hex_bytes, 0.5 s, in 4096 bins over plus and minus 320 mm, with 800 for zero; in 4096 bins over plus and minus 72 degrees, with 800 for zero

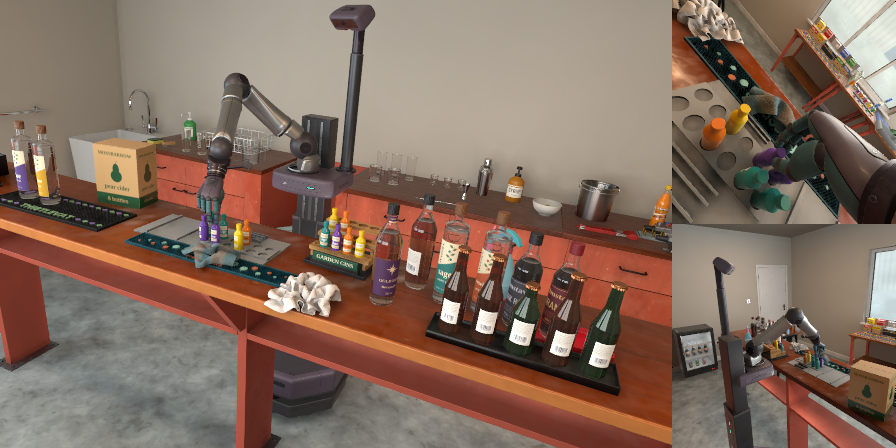R -354 574 1475, 0 100 0, -7 0 -100, 11, tips 15 32 125, 24 58 126, 6 57 126, -10 40 66, -21 39 60. Base. Camera 674, 3 35 93, 100 -9 0

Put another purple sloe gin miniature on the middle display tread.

81E81275F800800800FFF8068347F37FC7E37FB8008087F78017FF7E38038007E2800800800
